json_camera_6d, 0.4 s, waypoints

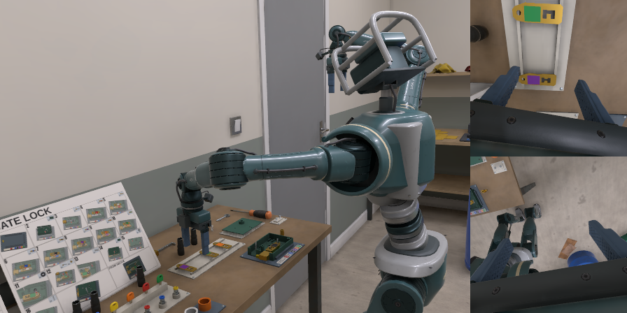R 403 -266 1583, 5 98 21, 58 -20 79, 110. L -121 278 1245, 6 97 22, 70 12 -70, 81. Base. Camera 595, -5 -98 -21
{"right": {"position": [0.403, -0.266, 1.583], "rotation": [-0.816, -0.077, 0.573, 0.576, -0.199, 0.793], "gripper": 0.110}, "left": {"position": [-0.121, 0.278, 1.245], "rotation": [0.709, -0.192, 0.678, 0.703, 0.116, -0.702], "gripper": 0.081}, "base": [0.000, 0.000, 0.000]}

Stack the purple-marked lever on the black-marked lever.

{"right": {"position": [0.403, -0.266, 1.583], "rotation": [-0.816, -0.076, 0.573, 0.575, -0.200, 0.793], "gripper": 0.110}, "left": {"position": [-0.154, 0.311, 1.239], "rotation": [0.566, -0.207, 0.798, 0.823, 0.081, -0.562], "gripper": 0.081}, "base": [0.000, 0.000, 0.000]}
